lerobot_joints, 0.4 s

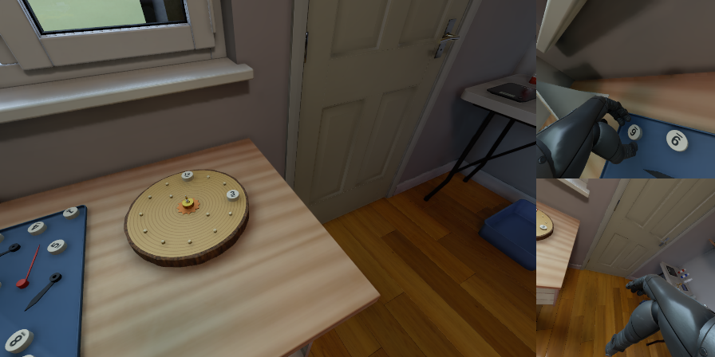R joints 169 81 -89 114 -72 115 -142, 299 -378 362, 1 0 -100, 100 0 1, 96, tips 15 -12 123, 21 106 124, 4 106 125, -13 107 122, -28 104 102. L joints 83 91 -73 85 55 -77 76, 420 700 45, 0 0 -100, -23 -97 0, 38, tips 15 -20 125, 24 -73 125, 6 -74 126, -10 -40 66, -22 -39 59. Torso joints 158. Base. Head 3 29. Camera 185 5 464, 76 4 -65, 5 -100 -1
{"right_j1.pos": 169.1, "right_j2.pos": 80.8, "right_j3.pos": -89.4, "right_j4.pos": 114.2, "right_j5.pos": -71.9, "right_j6.pos": 115.3, "right_j7.pos": -142.4, "right_grip.pos": 100, "right_thumb_x.pos": 14.9, "right_thumb_y.pos": -12.1, "right_thumb_z.pos": 123.1, "right_index_x.pos": 21.1, "right_index_y.pos": 105.7, "right_index_z.pos": 124.2, "right_middle_x.pos": 3.9, "right_middle_y.pos": 106.3, "right_middle_z.pos": 125.3, "right_ring_x.pos": -12.5, "right_ring_y.pos": 106.7, "right_ring_z.pos": 121.6, "right_little_x.pos": -28.2, "right_little_y.pos": 104.4, "right_little_z.pos": 102.2, "left_j1.pos": 83.3, "left_j2.pos": 91.0, "left_j3.pos": -73.1, "left_j4.pos": 85.3, "left_j5.pos": 54.7, "left_j6.pos": -77.4, "left_j7.pos": 75.5, "left_grip.pos": 40, "left_thumb_x.pos": 15.0, "left_thumb_y.pos": -20.2, "left_thumb_z.pos": 124.5, "left_index_x.pos": 23.9, "left_index_y.pos": -73.4, "left_index_z.pos": 125.5, "left_middle_x.pos": 6.0, "left_middle_y.pos": -73.6, "left_middle_z.pos": 125.7, "left_ring_x.pos": -9.9, "left_ring_y.pos": -40.1, "left_ring_z.pos": 66.1, "left_little_x.pos": -21.6, "left_little_y.pos": -39.3, "left_little_z.pos": 59.2, "t1.pos": 158.0, "forward.pos": 0.0, "left.pos": 0.0, "turn_left.pos": 0.0, "pan.pos": 3.0, "tilt.pos": 29.2}

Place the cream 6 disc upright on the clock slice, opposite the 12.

{"right_j1.pos": 169.1, "right_j2.pos": 80.8, "right_j3.pos": -89.4, "right_j4.pos": 114.2, "right_j5.pos": -71.9, "right_j6.pos": 115.3, "right_j7.pos": -142.4, "right_grip.pos": 100, "right_thumb_x.pos": 14.9, "right_thumb_y.pos": -12.0, "right_thumb_z.pos": 123.1, "right_index_x.pos": 21.1, "right_index_y.pos": 105.6, "right_index_z.pos": 124.3, "right_middle_x.pos": 3.9, "right_middle_y.pos": 106.3, "right_middle_z.pos": 125.3, "right_ring_x.pos": -12.6, "right_ring_y.pos": 106.7, "right_ring_z.pos": 121.6, "right_little_x.pos": -28.2, "right_little_y.pos": 104.3, "right_little_z.pos": 102.2, "left_j1.pos": 82.9, "left_j2.pos": 88.6, "left_j3.pos": -72.7, "left_j4.pos": 83.6, "left_j5.pos": 53.0, "left_j6.pos": -82.3, "left_j7.pos": 81.7, "left_grip.pos": 40, "left_thumb_x.pos": 14.9, "left_thumb_y.pos": -19.9, "left_thumb_z.pos": 124.6, "left_index_x.pos": 24.2, "left_index_y.pos": -73.7, "left_index_z.pos": 125.7, "left_middle_x.pos": 6.0, "left_middle_y.pos": -73.8, "left_middle_z.pos": 125.7, "left_ring_x.pos": -10.3, "left_ring_y.pos": -40.3, "left_ring_z.pos": 65.4, "left_little_x.pos": -21.2, "left_little_y.pos": -39.4, "left_little_z.pos": 58.7, "t1.pos": 158.0, "forward.pos": 0.1, "left.pos": 0.0, "turn_left.pos": 0.0, "pan.pos": 3.0, "tilt.pos": 29.2}
